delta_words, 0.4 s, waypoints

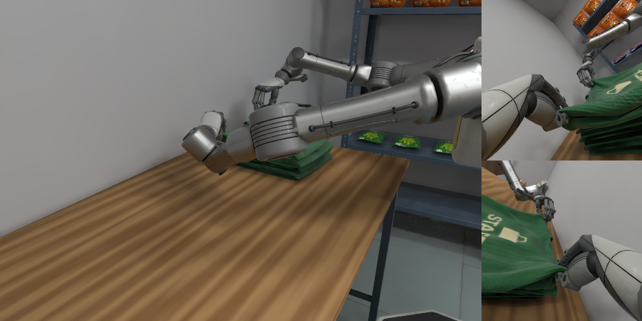R 88 347 1435, -22 97 -14, -83 -26 -48, 0, tips 18 44 133, 25 60 136, 6 60 135, -11 54 132. L -68 358 1181, 11 61 78, -8 79 -61, 6, tips 17 -40 134, 25 -62 135, 6 -62 135, -11 -62 131. Base. Camera 475, 0 36 93, 100 0 0

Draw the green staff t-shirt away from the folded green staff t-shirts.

R right 0 close 1t501515494i498489496m500495498r500500500 L up 1 open 6t499503500i500497500m500497500r500496500 B500500500
